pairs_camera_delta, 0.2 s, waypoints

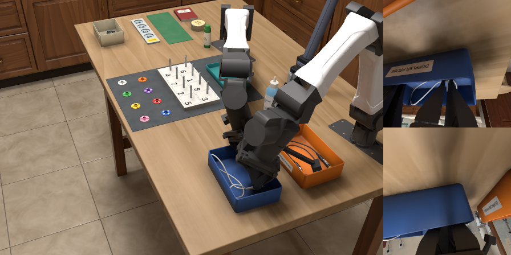R 142 86 1149, 31 95 6, 90 -31 31, 9. L 159 138 1072, -45 67 59, -14 60 -79, 8. Camera 809, 1 -78 -63

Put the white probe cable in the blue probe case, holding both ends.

R: rotation rx=-0.1 ry=-0.2 rz=+0.0 grip=-9 | L: position x=+1 y=+3 z=+1 rotation rx=-1.6 ry=-2.0 rz=-3.6 grip=-8
